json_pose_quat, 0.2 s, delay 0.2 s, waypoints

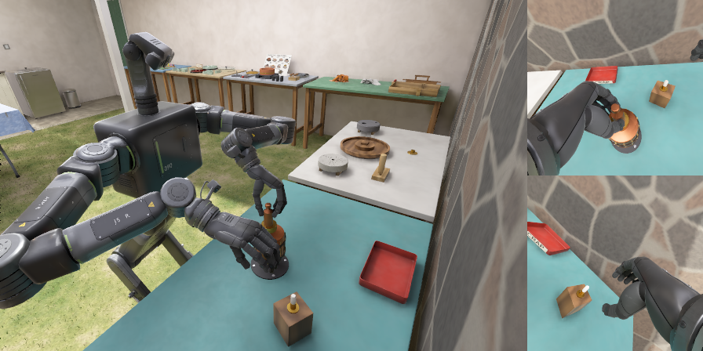R 505 -241 233, 43 -2 -90, 90 13 42, 58, tips 15 10 124, 21 83 125, 4 84 125, -12 84 122, -27 86 109. L 434 -43 208, 13 -41 -90, -96 -30 0, 21, tips 15 -28 124, 21 -65 125, 4 -64 125, -12 -60 122, -28 -61 109. Base. Camera 709 -621 688, -39 78 -49, 90 43 -2
{"right": {"position": [0.505, -0.241, 0.233], "rotation": [0.171, 0.646, 0.731, 0.137], "gripper": 0.058, "thumb": [0.015, 0.010, 0.124], "index": [0.021, 0.083, 0.125], "middle": [0.004, 0.084, 0.125], "ring": [-0.012, 0.084, 0.122], "little": [-0.027, 0.086, 0.109]}, "left": {"position": [0.434, -0.043, 0.208], "rotation": [0.129, 0.786, -0.579, 0.176], "gripper": 0.021, "thumb": [0.015, -0.028, 0.124], "index": [0.021, -0.065, 0.125], "middle": [0.004, -0.064, 0.125], "ring": [-0.012, -0.060, 0.122], "little": [-0.028, -0.061, 0.109]}, "base": [0.000, 0.000, 0.000]}

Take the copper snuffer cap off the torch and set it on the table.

{"right": {"position": [0.506, -0.242, 0.233], "rotation": [0.173, 0.645, 0.732, 0.136], "index": [0.021, 0.084, 0.126]}, "left": {"position": [0.434, -0.044, 0.227], "gripper": 0.007, "thumb": [0.015, -0.035, 0.123], "index": [0.021, -0.062, 0.125], "middle": [0.004, -0.061, 0.124], "ring": [-0.012, -0.059, 0.122]}}
